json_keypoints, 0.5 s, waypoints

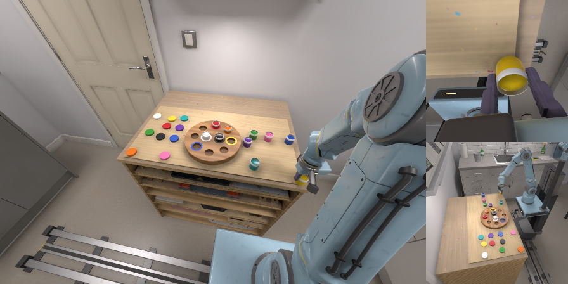R 389 -76 41, 0 0 -100, 16 -99 0, 38. Base. Camera 19 199 582, 67 12 -73, 18 -98 0
{"arm": {"points": [389.1, -76.7, 161.5, 384.6, -47.7, 41.5, 394.1, -105.0, 41.4]}, "base": [0.0, 0.0, 0.000]}

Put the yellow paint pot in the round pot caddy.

{"arm": {"points": [399.3, -55.5, 184.8, 397.5, -45.2, 64.8, 401.6, -65.2, 64.8]}}
